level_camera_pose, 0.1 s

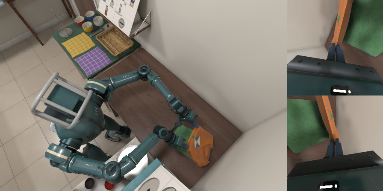R 195 979 185, 73 64 -26, 55 -76 -34, 5. L 273 983 310, 63 64 -44, -55 77 33, 5. Base. Camera 1143, -5 88 48, 100 5 0
R549745296573564474555424466005 L568746327563564456445577533005 B500500500

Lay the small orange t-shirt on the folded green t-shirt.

R547747298571566475557426465000 L566748329561566457443575534000
